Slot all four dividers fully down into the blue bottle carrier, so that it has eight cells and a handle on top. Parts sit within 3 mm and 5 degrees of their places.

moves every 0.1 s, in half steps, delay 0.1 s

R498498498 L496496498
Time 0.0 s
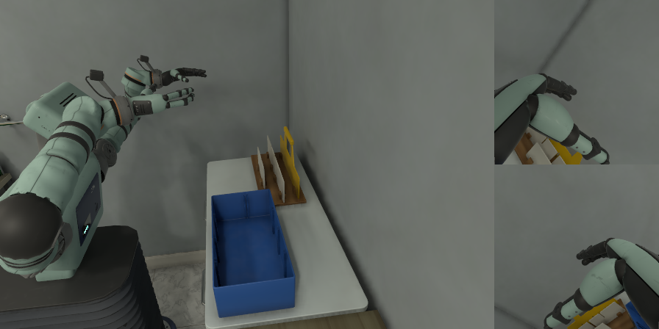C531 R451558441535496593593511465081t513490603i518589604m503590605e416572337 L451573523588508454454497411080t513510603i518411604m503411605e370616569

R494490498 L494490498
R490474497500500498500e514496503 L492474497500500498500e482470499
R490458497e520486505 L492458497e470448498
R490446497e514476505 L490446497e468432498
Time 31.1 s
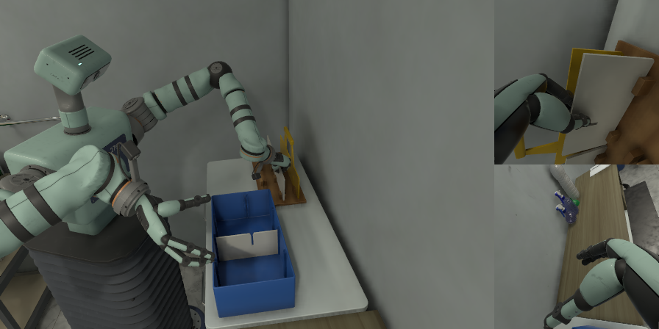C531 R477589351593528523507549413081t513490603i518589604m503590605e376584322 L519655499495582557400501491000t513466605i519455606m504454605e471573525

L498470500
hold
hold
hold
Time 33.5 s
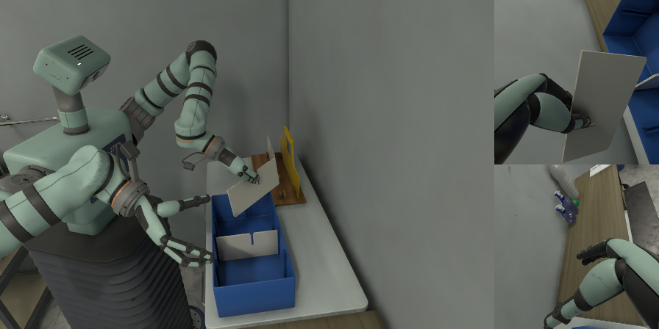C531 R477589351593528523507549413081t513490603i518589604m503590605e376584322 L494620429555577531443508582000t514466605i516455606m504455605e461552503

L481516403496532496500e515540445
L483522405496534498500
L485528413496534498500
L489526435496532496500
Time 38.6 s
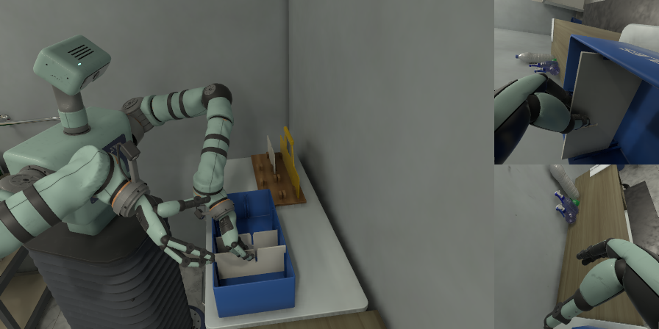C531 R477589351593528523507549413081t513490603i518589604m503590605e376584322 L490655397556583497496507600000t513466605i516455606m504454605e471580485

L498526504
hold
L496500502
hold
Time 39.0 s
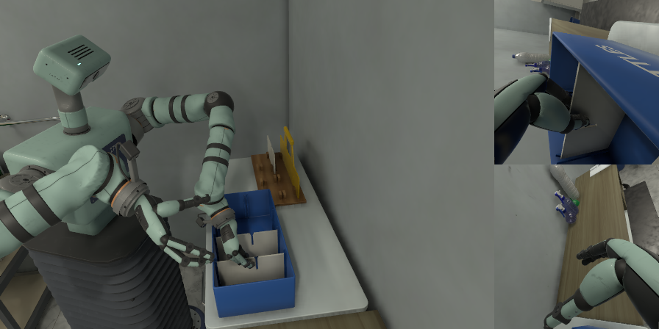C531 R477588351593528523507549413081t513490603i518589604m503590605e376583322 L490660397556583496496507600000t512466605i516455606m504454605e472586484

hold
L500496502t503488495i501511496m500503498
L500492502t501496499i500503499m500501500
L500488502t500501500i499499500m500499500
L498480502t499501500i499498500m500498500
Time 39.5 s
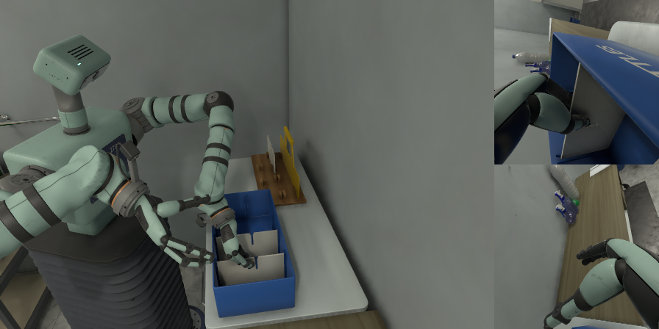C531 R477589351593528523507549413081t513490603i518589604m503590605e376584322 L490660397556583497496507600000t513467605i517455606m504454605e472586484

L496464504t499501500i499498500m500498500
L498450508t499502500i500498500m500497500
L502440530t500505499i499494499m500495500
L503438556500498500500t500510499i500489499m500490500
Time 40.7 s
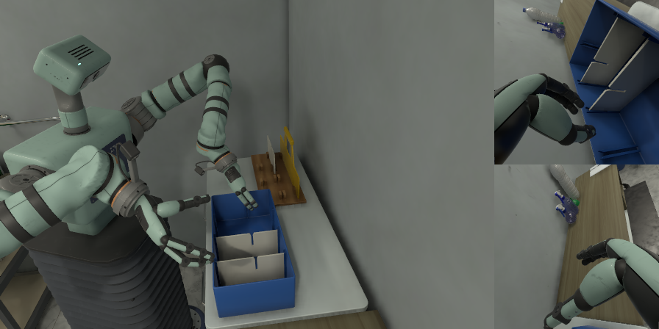C531 R477589351593528523507549413081t513490603i518589604m503590605e376584322 L492639435541591509464507593028t513481604i518440605m504440605e469566519

L510490614495466516500
L510492614495466516500
L510494612493466514500
L512496612491466515500
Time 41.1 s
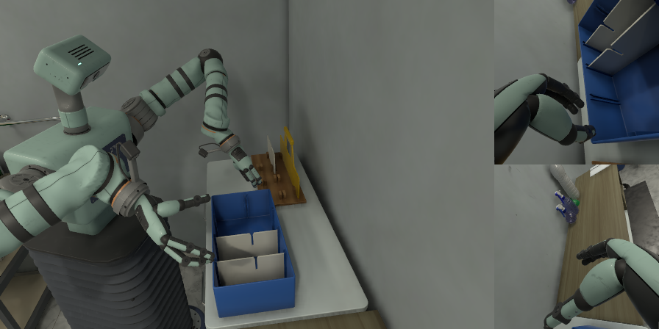C531 R477588351593528523507549413081t513490603i518589604m503590605e376584322 L494638460527595514441505581028t513481604i518440605m504440605e461565540

L514498613491466515500
L514500613491468513500
L514500613491468511500
L516502613489466511500
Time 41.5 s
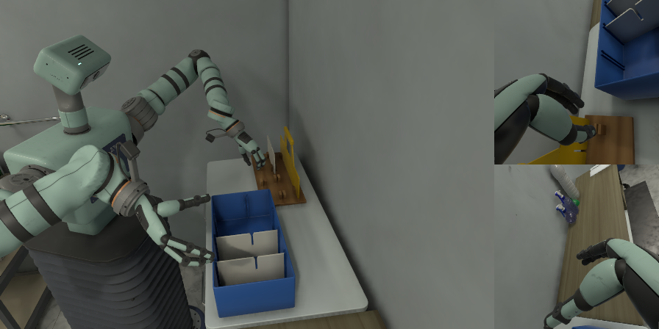C531 R477588351593528523507549413081t513490603i518589604m503590605e376584322 L496638484514598511423504563028t513481604i518440605m504440605e448570560

L518504611489466511500
L520504609488468509500
L522506609486468509500
L524508607486466507500
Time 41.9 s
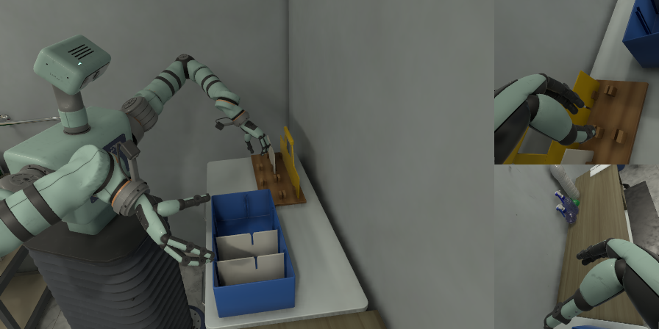C531 R477588351593528523507549413081t513490603i518589604m503590605e376584322 L500639508505600503409503542028t513481604i518440605m504440605e432576573

L525510605486466507500
L527512603486466505500
L531512599484466503500
L531514591484466503500
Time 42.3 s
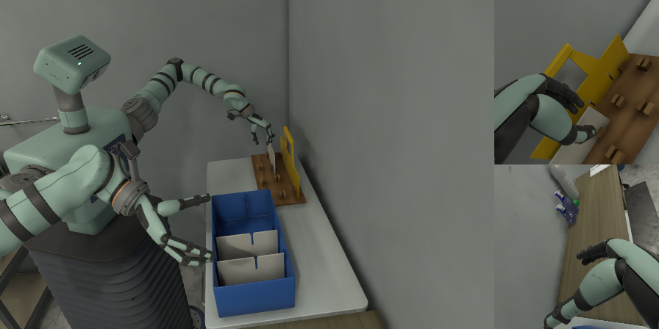C531 R477588351593528523507549413081t513490603i518589604m503590605e376584322 L506642531500600492402501517028t513481604i518440605m504440605e423579578

L528514573488470503500
L523512555490476501500
L516510535492484498500
L511508521496490498500
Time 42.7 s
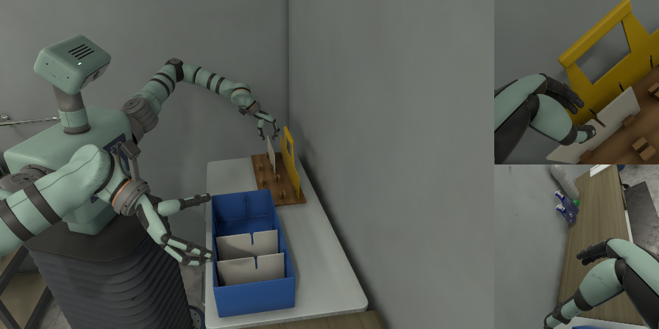C531 R477588351593528523507549413081t513490603i518589604m503590605e376584322 L512645548501598481400500495028t513481604i518440605m504440605e422580578

L505502512
hold
hold
hold
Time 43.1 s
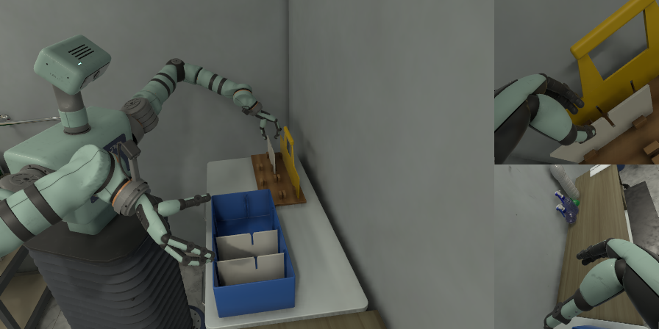C531 R477588351593528523507549413081t513490603i518589604m503590605e376584322 L514647551502598479400500491028t513481604i518440605m504440605e423580578

hold
hold
L498496494
L496496494
hold
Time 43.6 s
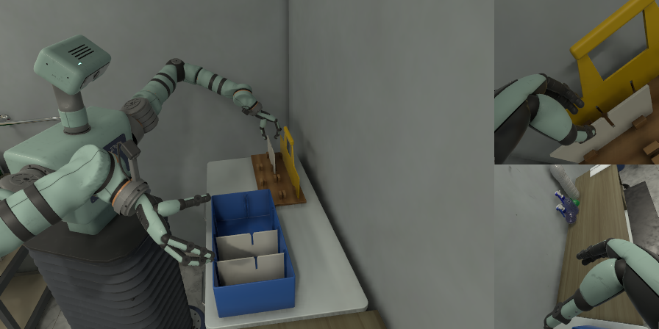C531 R477588351593528523507549413081t513490603i518589604m503590605e376584322 L514647550502598479400500491028t513481604i518440605m504440605e423580578

hold
L498526500t500498500i500501500m500502500
L498554500500500502500t500495500i500505500m500505500
L498554500m500505500
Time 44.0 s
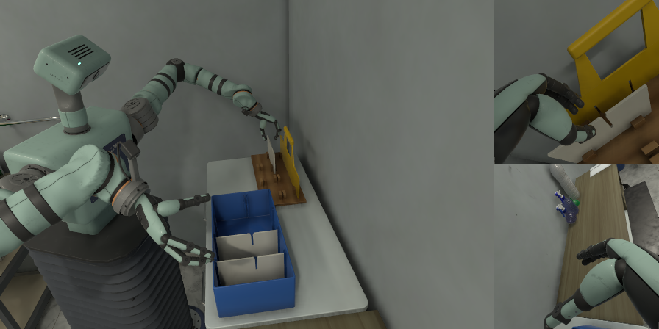C531 R477588351593528523507549413081t513490603i518589604m503590605e376584322 L514649550502598479400501491028t513481604i518440605m504440605e424580578

L498538500t500496500i500505500m500506500
L498518500t500496500i500505500m500506500
Lt500496500i500505500m500506500
Lt500496500i500505500m500506500
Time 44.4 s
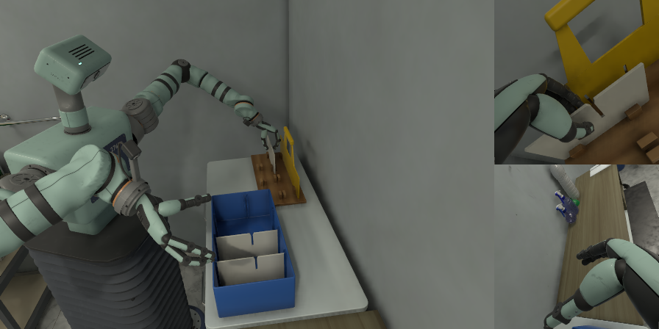C531 R477588351593528523507549413081t513490603i518589604m503590605e376584322 L514659550501598479400499491016t513476604i518446605m504447606e428580576

Lt500496500i500505500m500506500
Lt500496500i500505500m500506500
Lt500496500i500505500m500506500
Lt500496500i500506500
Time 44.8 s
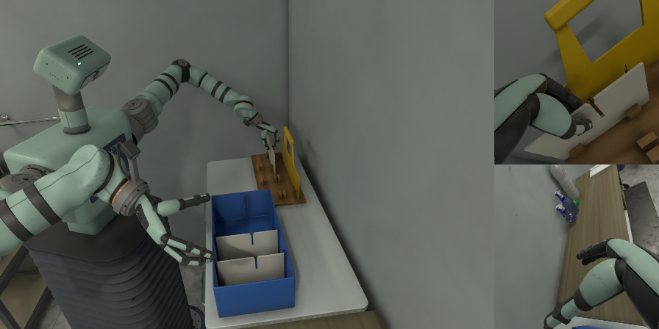C531 R477588351593528523507549413081t513490603i518589604m503590605e376584322 L514659550501598479400500491005t513471604i518452606m504454606e428580576

Lt500499500i500503500m500501499
L496486498t500493498i500504498m500503498
L498472498t501488495i499506496m500504497
L498460500t501485494i499507496m500506497
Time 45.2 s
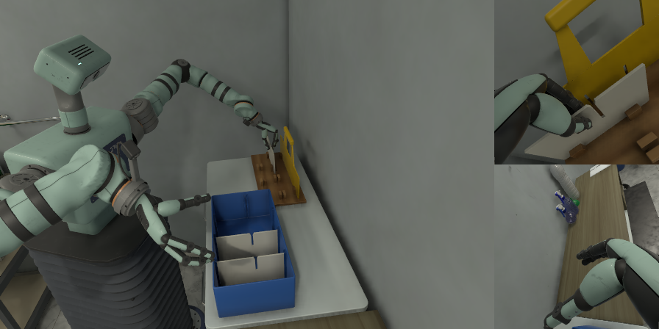C531 R477588351593528523507549413081t513490603i518589604m503590605e376584322 L514658550501598479400500491001t513470605i518456606m504456606e427580577

L498458500
L498470500t501486495i499508497m501507497
hold
hold
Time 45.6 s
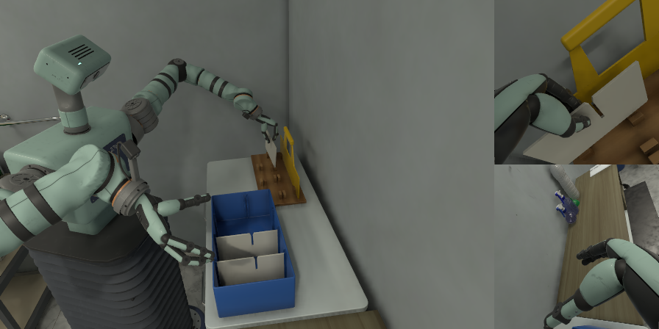C531 R477588351593528523507549413081t513490603i518589604m503590605e376584322 L514651550501598479400499491000t513468604i517456605m503457605e424580577

hold
hold
L496470496
L493442488
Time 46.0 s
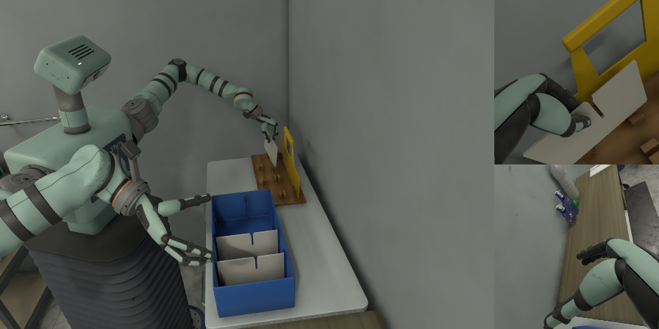C531 R477588351593528523507549413081t513490603i518589604m503590605e376584322 L514651550501598479400499491000t513468604i517456605m504457606e424580577

L488428467
L481424443
L478432425
L475444413
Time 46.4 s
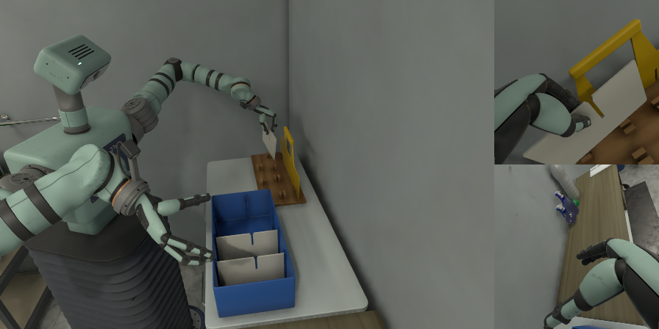C531 R477588351593528523507548413081t513490603i518589604m503590605e376584322 L512637543502598479400500491000t513468604i517456605m504457606e421579578

L473456407
L473462405500496500500
L471466403498486498500
L469472403498474498500
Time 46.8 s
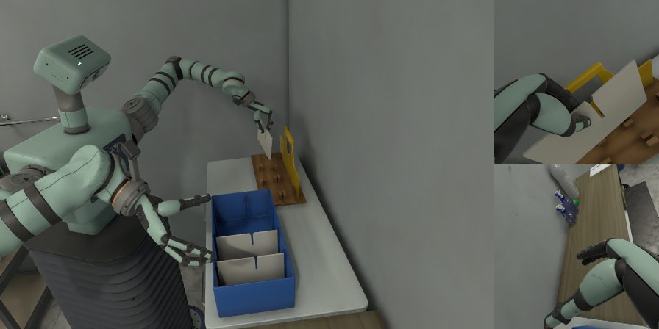C531 R477588351593528523507549413081t513490603i518589604m503590605e376584322 L507627523502598480401500489000t513468604i517456605m504457606e424577577

L469478405498468498500e566472459
L471482405498466498500
L473484407498464496500
L473490411498464498500
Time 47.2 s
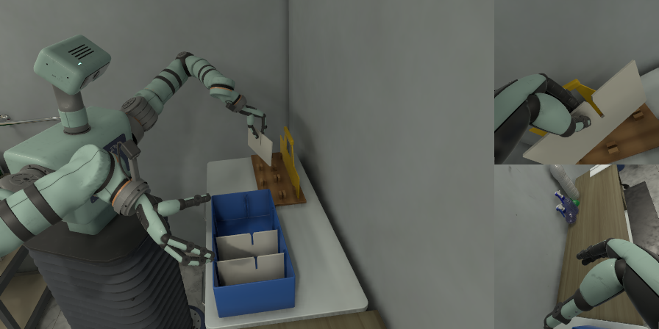C531 R477588351593528523507548413081t513490603i518589604m503590605e376584322 L501622502509598480406502467000t513468604i517456605m504457606e438572568

L474492417500466498500
L474494421500466496500
L474496421500464496500
L474498423500464498500
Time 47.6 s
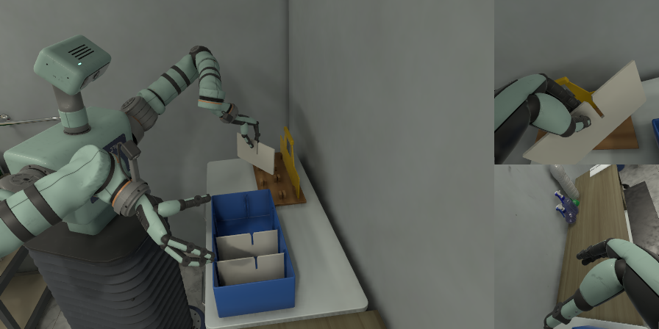C531 R477589351593528523507549413081t513490603i518589604m503590605e376584322 L496621484517597483418504443000t513468604i517456605m504457606e454564549

L476502427500466498500
L478504431500466498500
L478504433500466498500
L479506437500466496500
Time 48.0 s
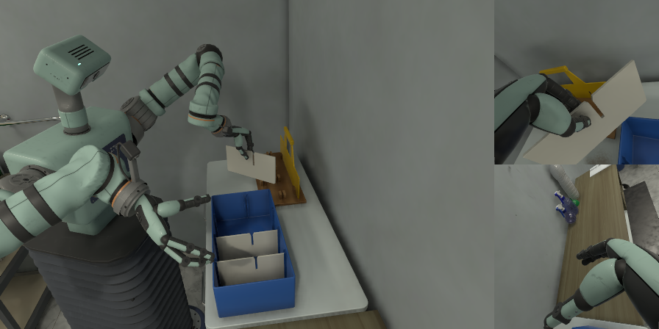C531 R477589351593528523507549413081t513490603i518589604m503590605e376584322 L492622467523597488437505423000t513468604i517456605m504457606e464559525

L481508441500466496500
L483510443500466498500
L483510447500464498500
L485512451502464496500
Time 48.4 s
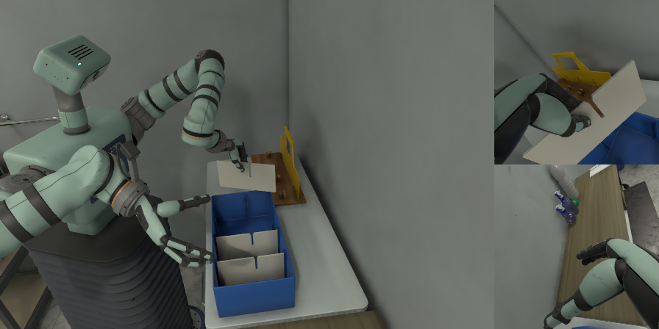C531 R477589351593528523507549413081t513490603i518589604m503590605e376584322 L488624453527596496460507409000t513468604i517456605m504457606e466560503

L486514457502466496500
L486512463500468498500
L491510474500472498500e489514446
L495508486500476498500t499487495m499506496e490510458
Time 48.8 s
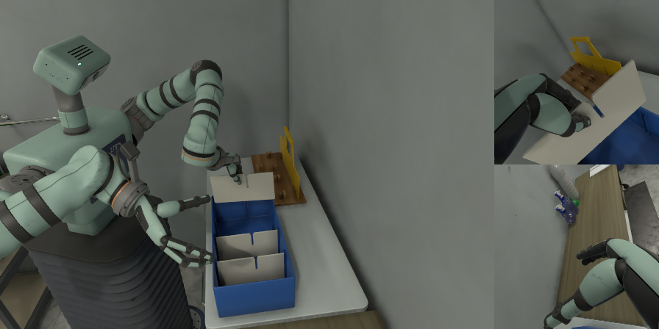C531 R477589351593528523507549413081t513490603i518589604m503590605e376584322 L485628443529596505486509401000t513468604i517456605m504457606e465564486

L496504494500484498500
L496502500500490498500
hold
Lm501505498
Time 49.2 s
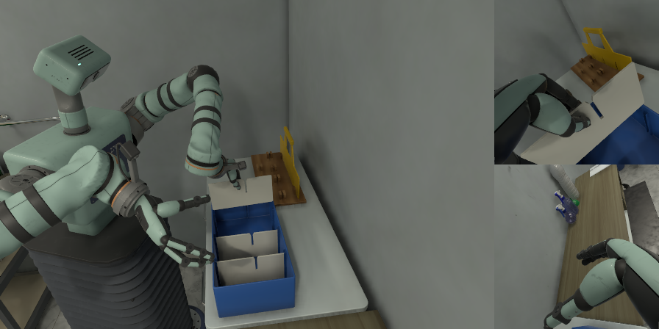C531 R477589351593528523507549413081t513490603i518589604m503590605e376584322 L484629441529595510500510401000t513468604i517456605m502458605e464565480

L498496502500500500500
hold
hold
hold
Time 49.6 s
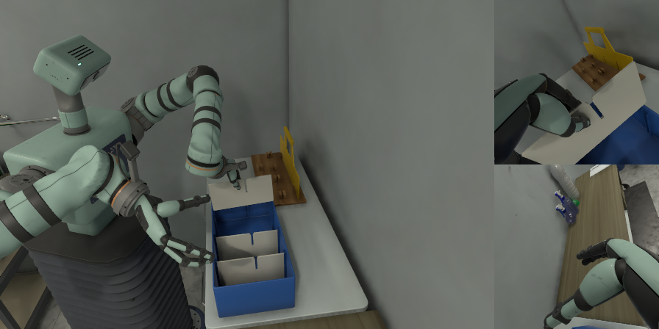C531 R477589351593528523507549413081t513490603i518589604m503590605e376584322 L484629440529595510501510401000t513468604i517456605m503457605e463565480

hold
L500498506
L500498508
hold
hold
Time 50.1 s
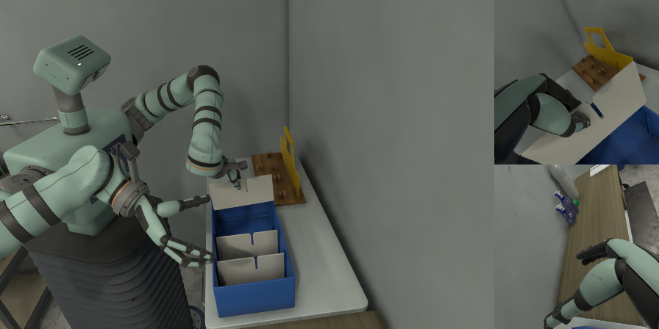C531 R477589351593528523507549413081t513490603i518589604m503590605e376584322 L485630441529595510500510401000t513468604i517456605m503457605e464565481

hold
L496510502504500498500
L492522500506500498500
L490522501504500498500
L490518503500500500500
